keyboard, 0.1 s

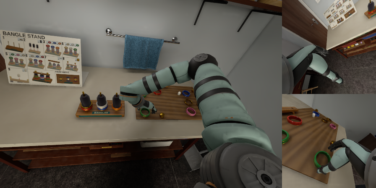R 96 478 403, 3 96 27, 100 -2 -6, 69, tips 13 -1 105, 17 80 105, 4 80 106. L -454 214 -147, 0 100 0, 59 0 -81, 81, tips 13 10 103, 18 -89 104, 3 -90 105. Base. Head -37 31. Camera 520, 9 66 74, 99 -14 0

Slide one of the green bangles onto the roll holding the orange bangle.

R> f6 w1
